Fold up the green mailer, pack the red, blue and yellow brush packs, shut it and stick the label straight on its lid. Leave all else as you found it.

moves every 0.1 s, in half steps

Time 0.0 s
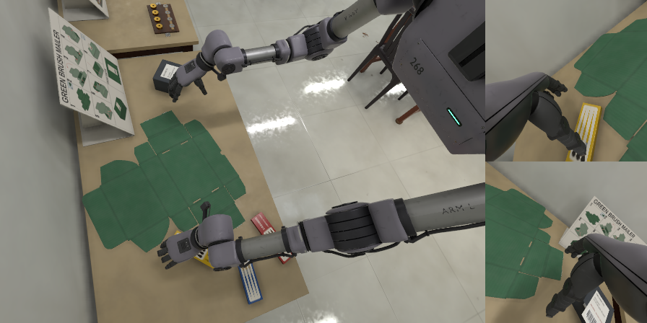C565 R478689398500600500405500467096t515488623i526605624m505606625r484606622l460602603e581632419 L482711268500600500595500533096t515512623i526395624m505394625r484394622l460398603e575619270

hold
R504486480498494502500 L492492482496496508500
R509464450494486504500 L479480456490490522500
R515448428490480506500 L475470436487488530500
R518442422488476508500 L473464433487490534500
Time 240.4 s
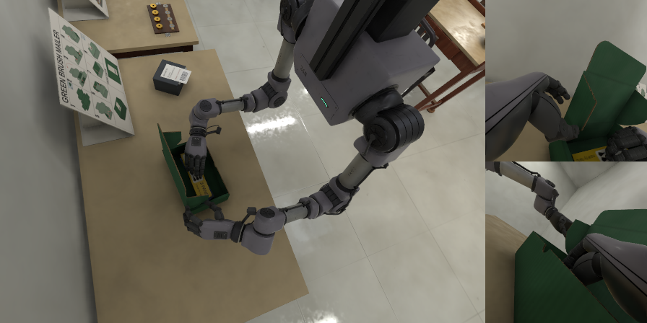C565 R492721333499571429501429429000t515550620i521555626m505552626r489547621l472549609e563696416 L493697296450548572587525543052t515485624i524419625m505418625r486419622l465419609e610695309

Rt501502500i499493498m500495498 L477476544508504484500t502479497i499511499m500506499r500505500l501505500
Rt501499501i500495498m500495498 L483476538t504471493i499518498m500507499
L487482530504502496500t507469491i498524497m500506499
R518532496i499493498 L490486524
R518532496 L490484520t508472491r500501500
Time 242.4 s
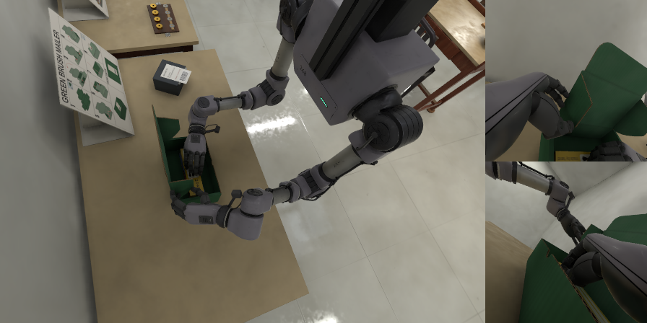C565 R491717333499564423504423436000t515550621i521557627m505556627r489551621l472548609e561697419 L484686304456551574589514544040t508476623i524413625m505429623r487424622l466424609e592695320

Rr500499500
hold
Rr500499500 L500488502t509473491i498525497
L502494498t508480495i498523498m500499501l500499500
L504500494500502504500t507494499i499516499m500496501r500499500
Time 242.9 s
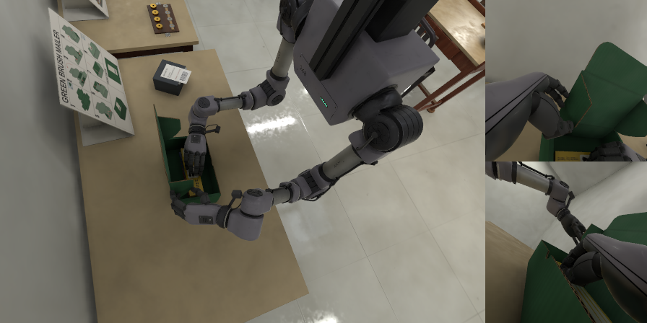C565 R492717333499565424503424435000t515550621i521557627m505556627r489552622l472548609e561696418 L484686304455550574589514544041t508476623i524413625m505428623r487424622l466424609e593695319

L504506492t506505501i499511500m500495502r500498500l500498500
L504510492t506507501i499510500m500496501
L506512492t508505501i499509500
R510524502 L508514490t507502500m500498500r500499500l500499500
R510518500t501502500i499492497r500499499l499504500 L510518484t505506499i500501499m500495500r500496500l499496500
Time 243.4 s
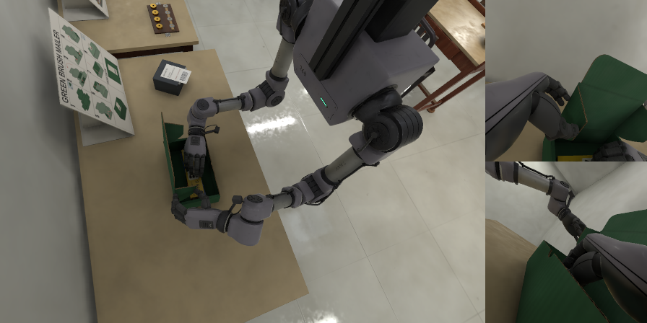C565 R492720333502568427504427432000t515549622i521556626m505552626r489551622l472548609e560696417 L485689301455550574589516543049t515486625i523421626m505423625r486422622l465422609e595695315

R508518498t501503499 L508514478t503509499i500496499m500492500r499492500l499493500
R506520500t501504499i499492497 L507514474t502511499i501492500m500492500r499492500l499493500
R506520502t501505498i499491497m500495498 L506512476t500509500i501493500
R508522500t501506497i499490496m500495497 L504510484t499506500i500496500l500498500
R508524500t501506497i499489496 Lt498499500i500498500
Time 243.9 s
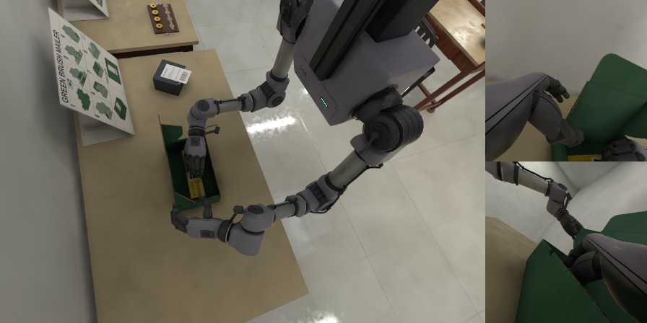C565 R492721333501570429503429430000t515550622i521557626m505552626r489550621l471552609e561696416 L486692295455549574589516543069t518498624i524414625m505414625r486413622l464414609e599694308

Rt501500500i499492497m500495498r500501500l501496500 Lt498496500
Ri499493498
R510524500
Rt500499501r500501501
L504502504
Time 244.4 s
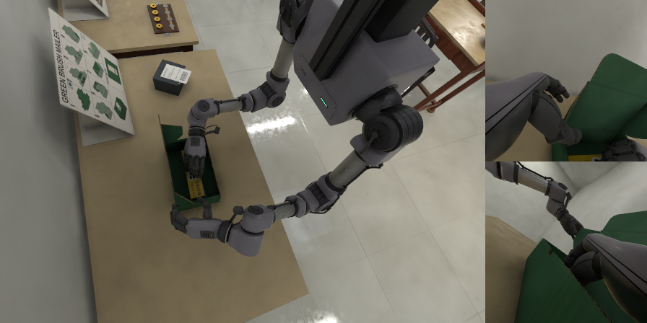C565 R492721333501570429503429430000t515550622i521557627m505553627r489552621l472549609e561696416 L486692295455549574589516543066t516494624i524413625m505414625r486413622l464413610e599694308

L504502506
Rr500499500
hold
hold
L506496482502506500500t499501500i500498500m500498500r500498500l500499500
L507490464502510502500t499500500i500499500m500499500r500499500
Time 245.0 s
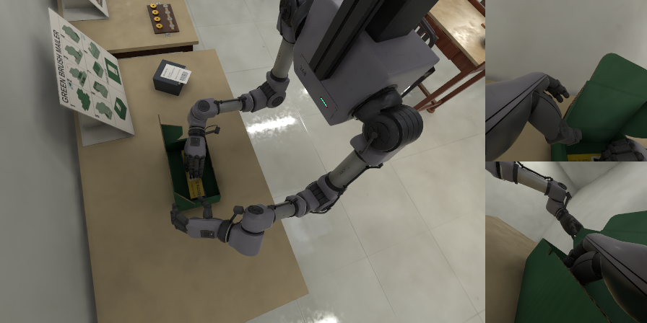C565 R492721333501571429503429429000t515551622i521557627m505553627r489551622l472548609e561696416 L486691295456549575590516542066t516494624i524413625m505413625r486413622l463413609e599694306

L503482452502508502500t499501500i500498500m500498500r500498500l500498500
L491480458m500498500
L479480472
L472482491
L470484513500502498500
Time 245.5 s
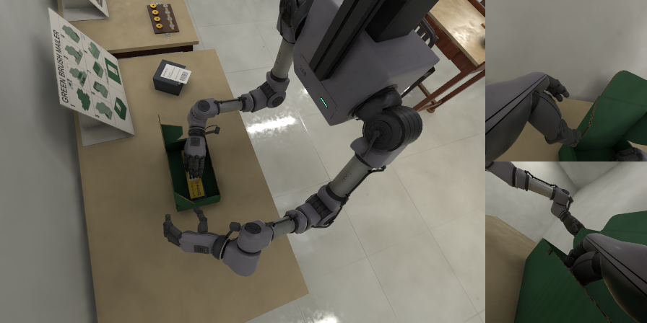C565 R491721333501571429503429429000t515551622i521557627m505553627r489551622l472548609e561696416 L482686286459548578591516538069t515495624i524411625m505411625r485411622l463413610e595690296

L471488531500506496500
L481496548500512492500
L491502562502518490500
L493504566502514492500t501501501
L491502562500508494500t501496501i500502500m500502500r500502500l500501500
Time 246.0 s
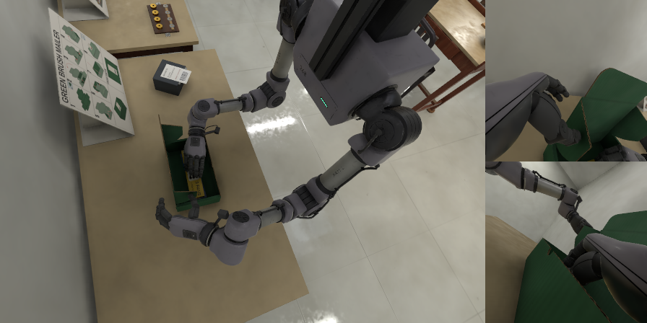C565 R491721333501571429503429429000t515551622i521557627m505553627r489551622l472548609e561696416 L477685298470549582595510529069t514495624i524411625m505411625r485411622l463413610e583690304

L497502540500504498500t501493500i499506500m500505500r500505500l501504500
L502502518t501490500i499509500m500508500r501508500l501506499
L506504508t501489500i499510500m500510500r501510500l501506499
L504502508t501490500m500511500r501511500
L504502508t501497500i500505500m500505500r500505500l500501499
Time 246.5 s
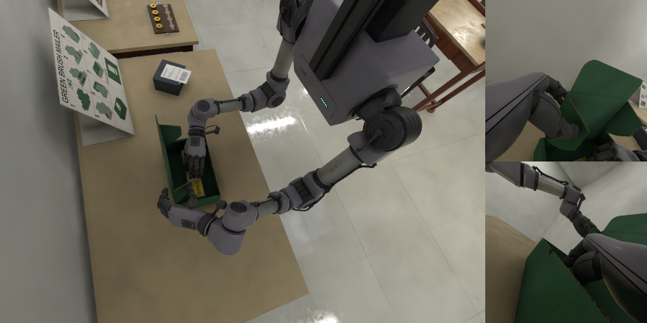C565 R491721333501571429503429430000t515551622i521557627m505553627r489551622l472548609e561696416 L477685304472550582596510527046t515483624i523423625m505422625r487423622l466422610e582691310

L504502508t500497500i500504500m500504500r500504500l501503500
L506502508500500502500i500501500m500501500
L506502508t501487498i500506499m500504499
Lt502475494i499513497m500507498l500501500
L504500508t503475493m500507498r500505500l501505500
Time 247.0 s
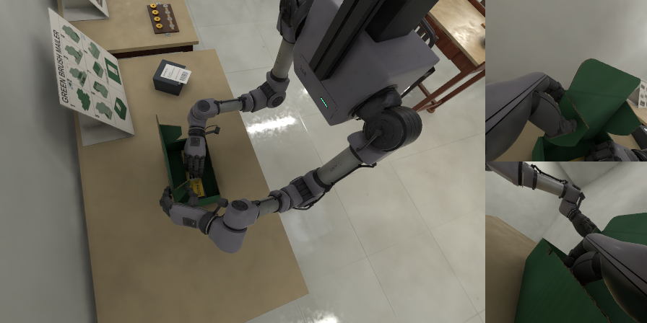C565 R491721333501571429503429430000t515551622i521557627m505553627r489551622l472548609e561696416 L478685305471549582596511527028t515472623i523429625m505429624r487427622l466425610e582692311

L506500508t502487497i499510499m500506500l501506500
L506502508t501501501i499508499m500504500r501507500l502508500
L502502508t500498500i499510498m500505500r500505500
L498500510t501495499
L496500512t501492498m500504500r500503500l500502500
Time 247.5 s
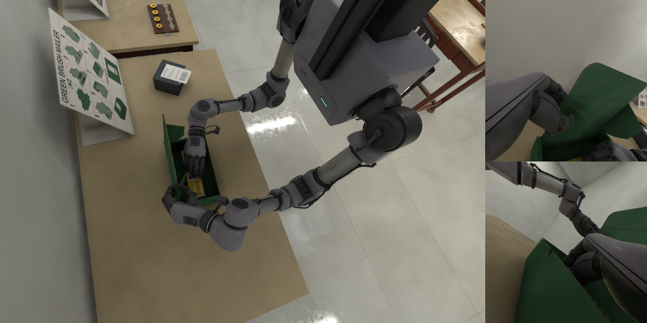C565 R491721333500571429503429430000t515551622i521557627m505553627r489551622l472548609e561696416 L478685306471549582596511527012t515464622i522438624m505436624r488435622l468434610e582692312

L494500512t502489497i500507499m500504500r500504500l501504500
L494500512t503480492i499512496m500506498
L494500512t503481491i499513495m500506497
L494498510t503482492i499515495m500508497r500502500l500502500
L492496510500500502500r500503500l501503500
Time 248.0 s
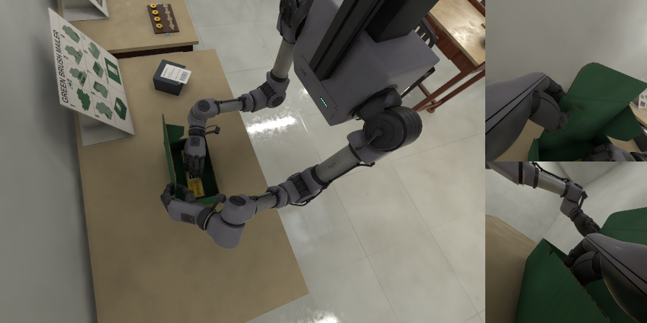C565 R491721333500570429502429430000t515551622i521557627m505553627r489551622l472548609e561696416 L476685308471550582596510527001t514457620i522441623m505441623r488439622l469439610e580692314

L488496508t504482492m500508497r500504500
L484494508t505480491i499516494m500509497r500504500l501504500
R514526500 Lt505479490r500506498
L496498508
hold
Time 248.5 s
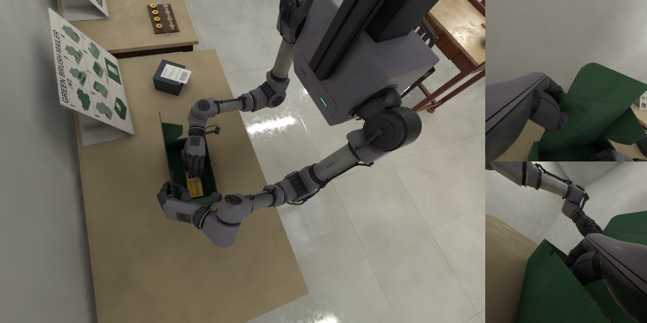C565 R491721333500570428502428430000t515551622i521557627m505553627r489551622l472548609e561696417 L473684308471550582596511527000t514458621i521443624m505443624r488443622l470444610e577691315

hold
L502498506498500514500t504484494i499512496m500506498r500503499
L504496506497498530500t501494498i500504499m500502499r500501500
L506496508495496538500t500501500i500500499m500499500r500499500
L506496508495498540500t500499499i500502499m500501499r500500501l500501500
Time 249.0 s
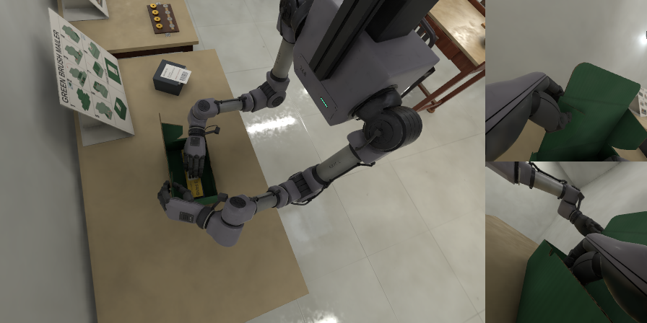C565 R491721333500570429502429430000t515550622i521557627m505553627r489551622l472548609e561696416 L473683308460545580591531528004t513461622i522441624m505443624r488443622l470444610e582692315

Rr500499500 L504496506495498540500t501498499i500502499m500501500r500499500l500499500
L506498502495498538500t501498499i500502499m500499500r500499500
L504498502497500536500t501499499i500500499m500497500r500497500l499497500
L502496502497504530500t501503499i500497499m500493500r499493500l499494500
Rr500499500 L502494500497506528500t502510501i501491500m500489501r499488500l498490500
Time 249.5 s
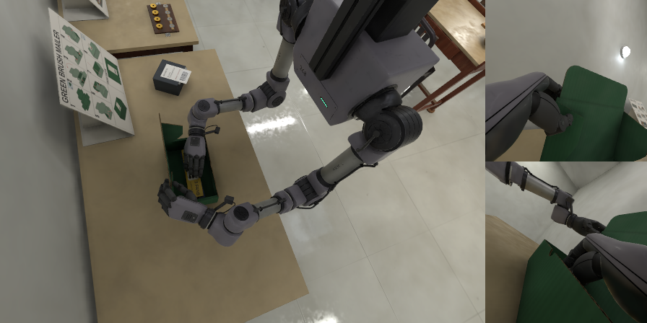C565 R491721333500570429502429430000t515551622i521557627m505553627r489550622l472548609e561696416 L473681309448534579577559525014t513466622i522437624m505438624r488438622l469439610e588693312

L502494502499508528500t503516502i501486500m500487501l497485500
L504496500499508530500t503519502i502484500m500488501r499490500
L504496500497508528500t502517501i501487500r499492500l498491499
Rr500499500 L504496500497508528500t501512500i501491500
L502496502497508528500t500506500
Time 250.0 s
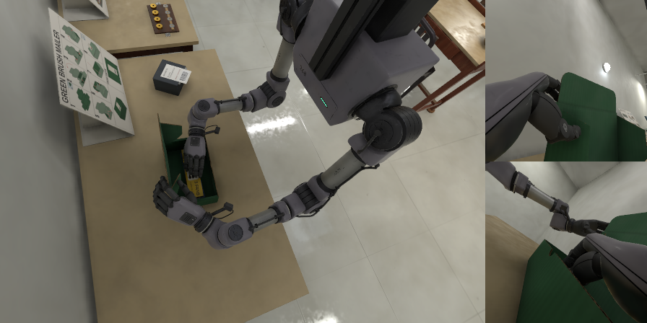C565 R491721333500570429502429430000t515551622i521557627m505553627r489549622l472548609e561696416 L473679308447522582560578519055t517490624i524416624m505424625r487424622l466424609e587691305

L502496502497508528500t499491500i500502501m500501500r500502500l500502500
L504498500497508526500i500504501
Rr500499500 L504496500498506524500t500497500i500501500r500501500l500501500
L502496500498504518500t500505500i500498499m500499500r500498500l500498500
L502494502498504514500t500506499i500497499m500498500r500497500l499497500
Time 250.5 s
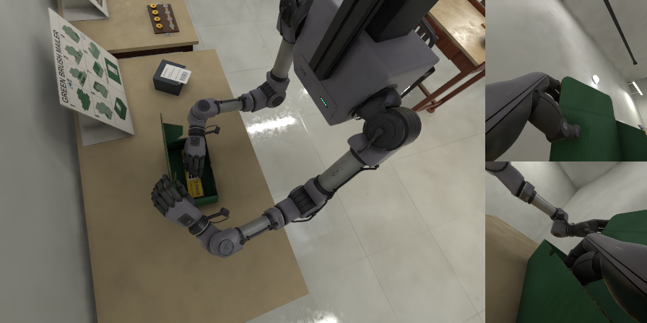C565 R491721333500570429502429430000t515551622i521557627m505553627r489548622l472548609e561696416 L473677308448513584544589514053t517489624i524417624m505425625r487425622l466424609e581689301

L504494502498504510500t500505500i500497500m500497500r500497500
Rr500499500 L504496502498504510500i500497500r500498500l500498500
L504496502498504510500t500504500i500496500m500496500r500496500l499496500
L502496502500504510500t499506500i501493500m500491500r499491500l499493500
L502494502500504510500t497508500i501490500m500487500r499487500l497488499
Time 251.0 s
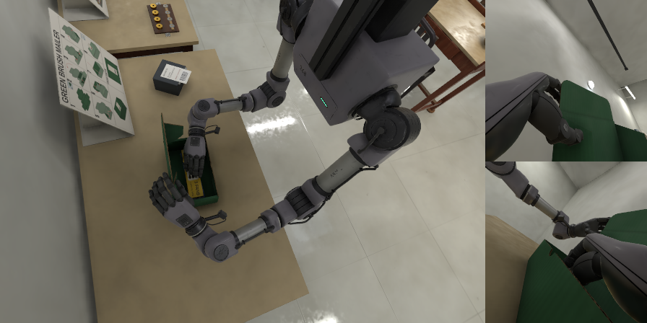C565 R491721333500570429502429430000t515551622i521557627m505553627r489547622l472548609e561696416 L473676308450509586536592512069t518497624i525409625m505416625r486416622l464417609e578687299

L504496502498504510500i501491500
Rr500499499 L504496502498504510500t496504500
L502496502498504510500t496501500
L504496502496504510500t497497501i500501501m500501501r500501500l500501501
L508496506486504516500t499491501i499506501m500502500r500504500l501504501
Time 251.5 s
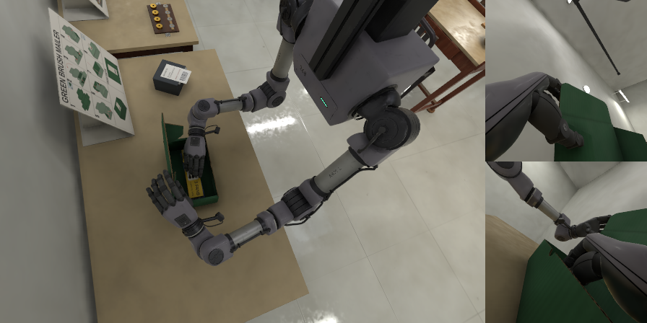C565 R491721333500570429502429430000t515551622i521557627m505553627r489547621l472548609e561696416 L473674309452507588528596508081t515502624i525402625m505409625r485410622l463409608e574685298

L510498510478502522500t500477501i499514502m500506500
L512498512475502527500t501464497i498520501m500509499
L512500514473502527500t501462494i499519500m500509499
L510500514471500527500t499473494i499515499m500508499r500501500
L510504518469498527500t498487496i499515497m500513499r500504500l500500499
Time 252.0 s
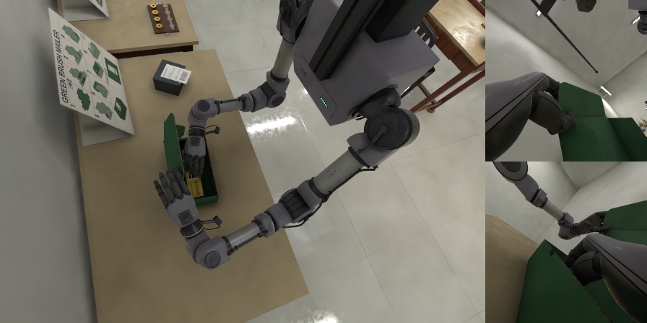C565 R491721333500570429502429430000t515551622i521557627m505553627r489547621l472548609e561696416 L476674311451516586506599485026t520464621i523425625m505422624r486413622l464417611e571682296

L512504518469498527500t496499500i499510498m500511500r501507500l501504499
L510504518468498525500t496502501i500505499r501508500
L510506518468496525500t496509502i500496501m500498501r500503500l500501499
L510506520468494525500t495520503i501488501m500488501r500496500l499495500
L510508520466494523500t495528503i502483501m500483501r499492500l499495500
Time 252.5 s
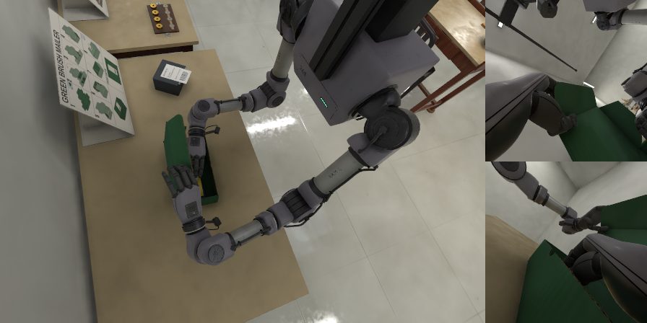C565 R491721333500570429502429430000t515551622i521557627m505553627r489547621l472548609e561696416 L478674314444528578487590458035t519472623i523422625m505423625r486418622l464417610e572683296

L508512518466494523500t495528502i501486500m500486500r499493500l499494499
L508514516468494523500t495526500i501490500l499496499
L508522514470494519500t496526499
L510538512480496512500t496529498
L512556508t497531498
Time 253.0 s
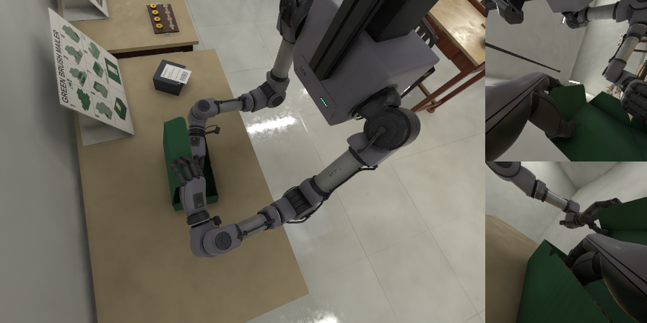C565 R491721333500570429502429430000t515551622i521557627m505553627r489547621l472548609e561696416 L479677316435534568475575438052t512477623i525409625m505412625r486412622l463412609e575685299

L508566504t500535497i500501500
L502566502t503540497i500502500
L498530502t501508499i500504501m500501500r500501500l500501500
Lt501475503i499512501m500505500r500503500l501503500
Lt500468503i499513501
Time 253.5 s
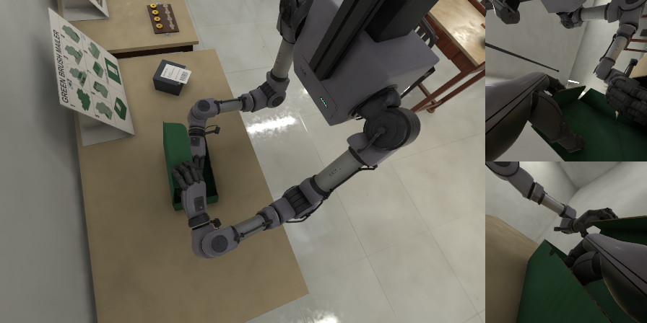C565 R491721333500570429502429430000t515551622i521557627m505553627r489547621l472548609e561696416 L479685316436535568476575438071t516497625i525409625m505414625r486414622l464415609e575686300

Lt499480502i499509501m500503500
L502506502t499499500i500504500r500502500l500501500
Lt499506500
L504502502i500503500m500499500
L506484500t499506500i500501500m500498500r500498500l500498500
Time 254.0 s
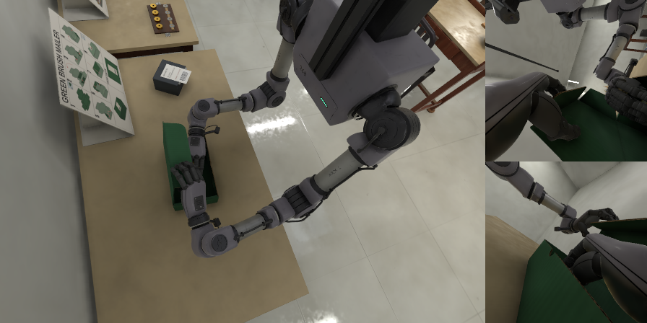C565 R491721333500570429502429430000t515551622i521557627m505553627r489547621l472548609e561696416 L479685317436535568476575438061t516489625i524410625m505415625r486416622l464416609e575686300

L510464498498500500500t499510499i500498500m500493500r499492500l499493499
L514454498t499511499i500495500m500491500r499489500l498492498
L518454492t498510499l499495499
L527468471t498507500i500497500m500496500l499497499
L539482445t498504500
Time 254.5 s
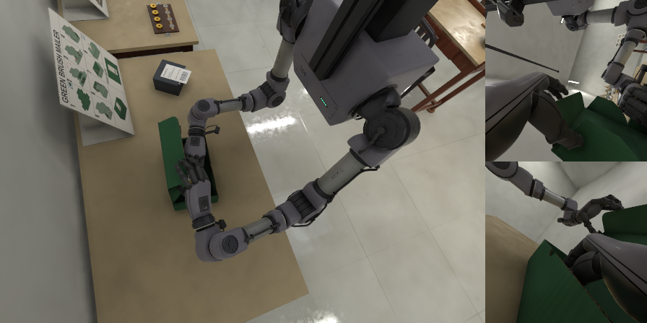C565 R491721333500570429502429430000t515551622i521557627m505553627r489547621l472548609e561696416 L484675312436536568476574437083t515503624i525404625m505405625r485405622l462407608e578685296

L547488425t499500500l500499500
L546486413t500498500i500501500
L544482405
L538484413
L525490446
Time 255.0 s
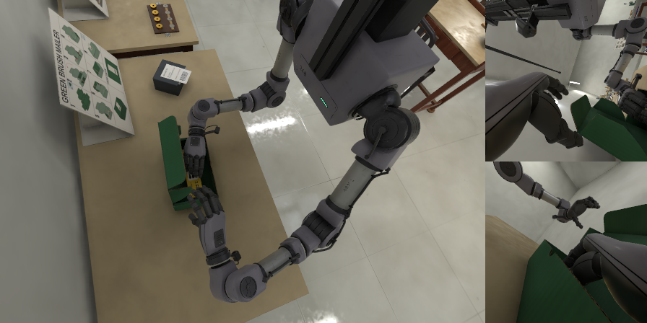C565 R491721333500570429502429430000t515551622i521557627m505553627r489547621l472548609e561696416 L494670289436536568475574437082t515502624i525405625m505405625r485405622l462406607e587678278

L512498480500500500500
hold
hold
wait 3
L504504502
hold
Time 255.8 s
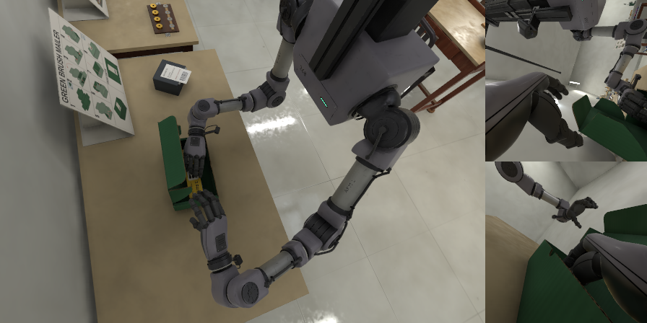C565 R491721333500570429502429430000t515551622i521557627m505553627r489547621l472548609e561696416 L495670288435536568475574437082t515502624i525405625m505405625r485405622l462406607e588677276

hold
hold
L506508514508486498500t500496500i500504500m500504500r500503500l500501500
L509514526514472496500t500492500i499506500m500507500r501506500l501504501
L511520534518464494500t500495500i499506500m500505500r501509500l501506502
L511518532520464494500t500495500i499506500m500505500r500504500l502507502
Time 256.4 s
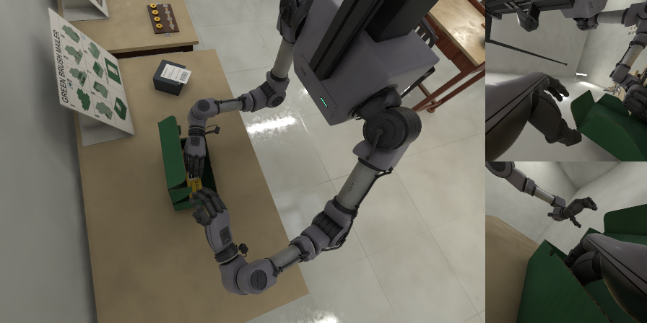C565 R491721333500570429503429430000t515551622i521557627m505553627r489547621l472548609e561696416 L495672292426533559487579440070t515496624i524411625m505410625r485411622l463410608e598681279

L511520532520464496500t500495500i500505500m500505500r500504500
L511518530518464496500t501494500i500503500m500501500
L509518530518464496500t501483499i499508500m500504500
L511518530520464494500t500498500i500502500m500501500
L511520532520464494500t500504500i500499500m500502500
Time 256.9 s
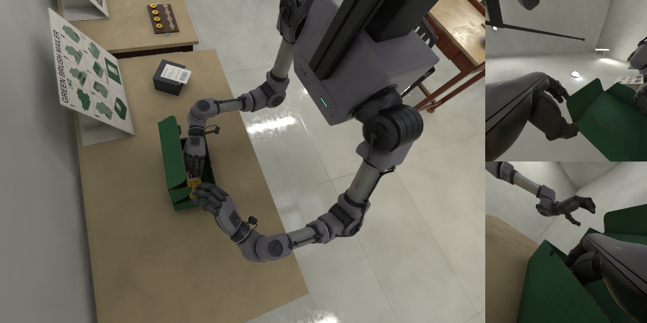C565 R491721333500570429503429430000t515551622i521557627m505553627r489547621l472548609e561696416 L496677299412529538509588454050t515483624i524419625m505415625r486415622l464415610e616687289

L511520532518464496500
L509520530518464496500
L507518530518466496500t500499500i500502500m500502500r500502500l500501500
L497518536514472496500t500496500i500502500m500501500r500503500l501503500
L485518542508482496500t500490500i500505500m500502500
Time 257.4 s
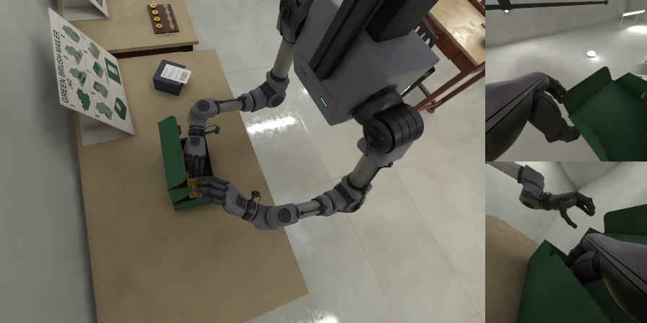C565 R491721333500570429503429430000t515551622i521557627m505553627r489547621l472548609e561696416 L497681306405528515524593473056t515489624i524418625m505417625r486417622l464417610e625694313

L471518549504492498500t500498500i500501500m500501500l500501500
L463516545t500502500i500499500
L458512523500500500500
L460506501i500499500
L466504489
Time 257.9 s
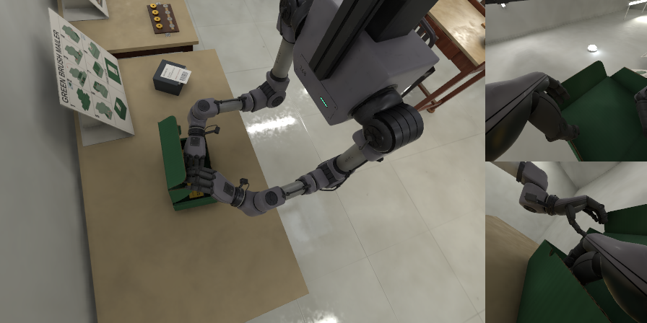C565 R491721333500570429503429430000t515551622i521557627m505553627r489547621l472548609e561696416 L487685314405529512525594476054t515487624i524418625m505418625r486418622l465418610e613697330

L472502485t500501500
L488502482
L502502480
L510502478
L510502478
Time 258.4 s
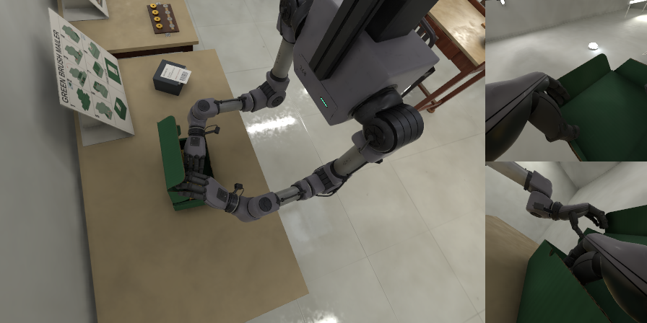C565 R491721333500570429503429430000t515551622i521557627m505553627r489547621l472548609e561696416 L483685308405529512525594476055t515488624i524418625m505418625r486418622l465418610e610697324

L510502482
L510502486
L506502498
L502502510
L499502528
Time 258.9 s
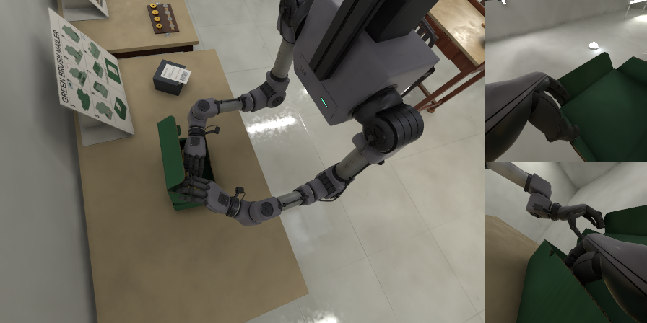C565 R491721333500570429503429430000t515551622i521557627m505553627r489547621l472548609e561696416 L484685306405529512525594476055t515488624i524418625m505418625r486418622l465418610e611697321

L497500538
L499500530
hold
hold
hold
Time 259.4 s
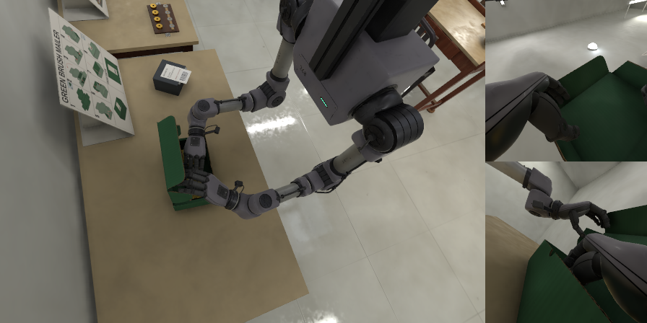C565 R491721333500570429503429430000t515551622i521557627m505553627r489547621l472548609e561696416 L483685311405529512525594476055t515488624i524418625m505418625r486418622l465418610e609697328

L528500503
L554500503
L560500497504500494500
L546498485510502490500
L525496470518504484500
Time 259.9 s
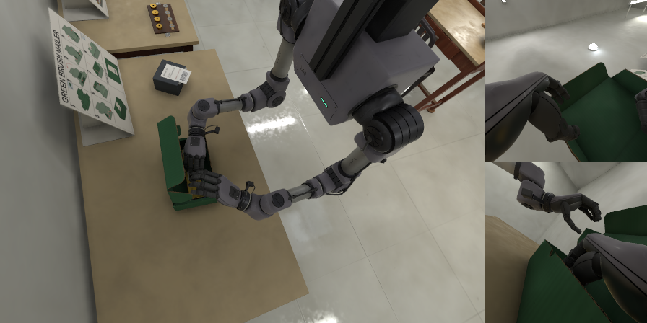C565 R491721333501570429503429430000t515551622i521557627m505553627r489547621l472548609e561696416 L493684310406532513529593479055t515488624i524418625m505418625r486418622l465418610e620696325

L513498456526506477500
L505498448528506475500
L503498446527506473500
L505498448527504473500
L503500452527504473500
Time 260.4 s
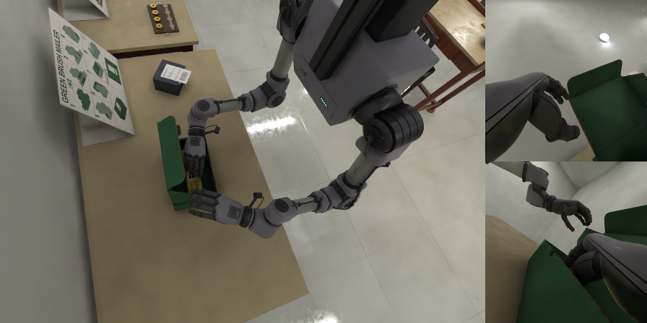C565 R491721333500570429503429430000t515551622i521557627m505553627r489547621l472548609e561696416 L495684298416547528548587498055t515488624i524418625m505418625r486418622l465418610e621694311

L497500462527504473500
L487502474527504473500
L484504484528504475500
L482502488528506475500
L484504486527506473500
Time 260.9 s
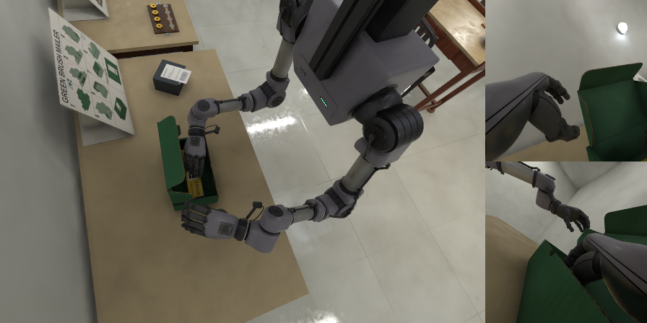C565 R491721333500570429503429430000t515551622i521557627m505553627r489547621l472548609e561696416 L492685291430556545568572515055t515488624i524418625m505418625r486418622l465418610e614693304

L484504486527506473500
L484506488525504473500
L484506490527506473500
L482506492527506473500
L482508492527506473500
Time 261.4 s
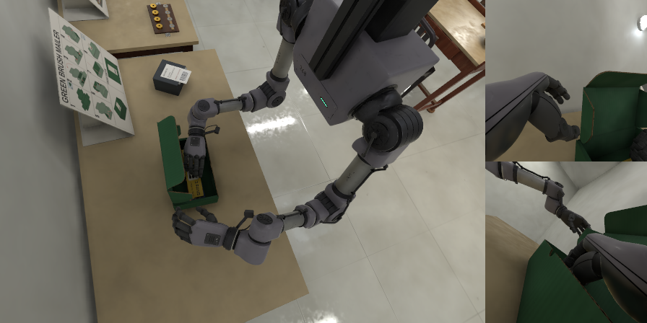C565 R491721333500570429503429430000t515551622i521557627m505553627r489547621l472548609e561696416 L487686289447557563584548526055t515488624i524418625m505418625r486418622l465418610e604692299

L480508498527506473500
L478510506527506473500
L476510510526506475500
L476512510525504473500
L476512508527506473500
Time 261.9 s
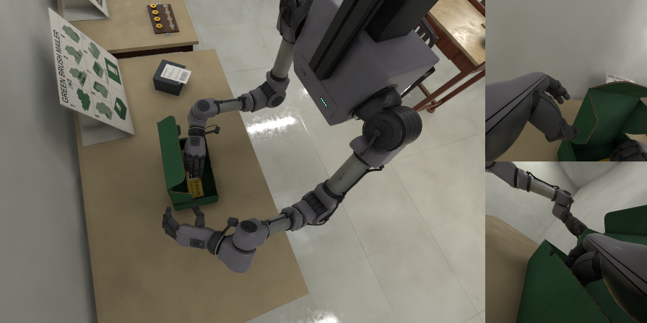C565 R491721333500570429503429430000t515551622i521557627m505553627r489547621l472548609e561696416 L481688291464550579593520530055t515488624i524418625m505418625r486418622l465418610e591690298

L478512512526506475500
L484508518520504482500
L493506526510502488500
L499504532504500496500
L503502534
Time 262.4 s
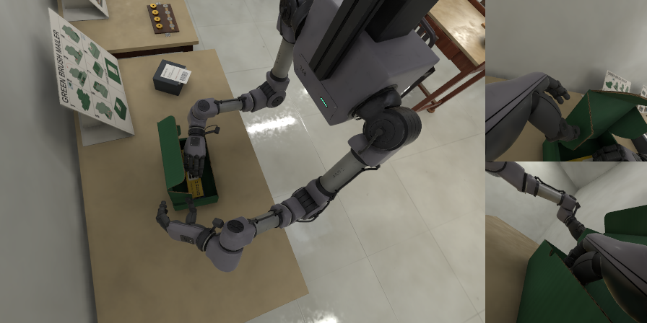C565 R491721333500570429503429430000t515551622i521557627m505553627r489547621l472548609e561696416 L477689296473542586596502529055t515488624i524418625m505418625r486418622l465418610e583689301

L504502524
L504500508
L508496486
L511492472
L510492478
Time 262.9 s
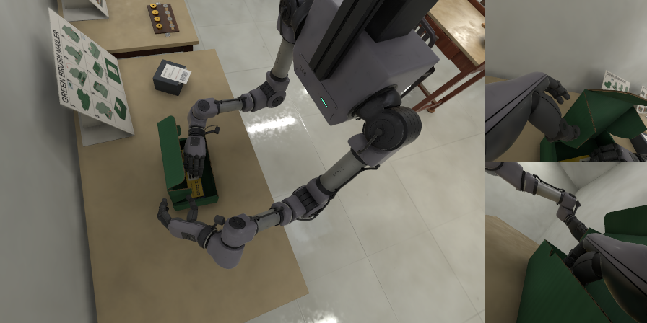C565 R491721333500570429503429430000t515551622i521557627m505553627r489547621l472548609e561696416 L478688296472542586596503529055t515488624i524418625m505418625r486418622l465418610e584689301

L506498492
hold
hold
R518512502
R522498508
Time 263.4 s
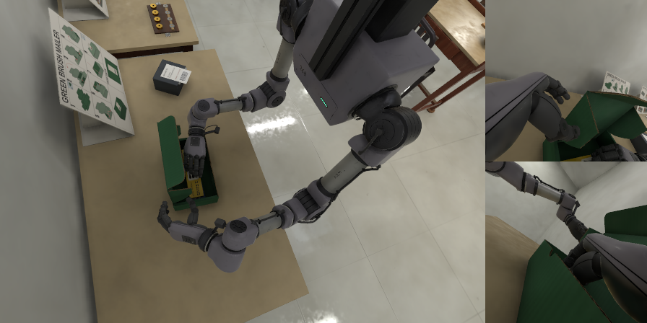C565 R492721333501570429503429430000t515550622i521557627m505553627r489547621l472548609e561696416 L478688295472542586596503529055t515488624i524418625m505418625r486418622l465418610e585689299

R524480520
R519466534m500497498r500504500l499504500
R511456540t501502499i499493497m500497498
R515456540t501503499i499492497r500503500
R537462537t501506498i499491497m500496498
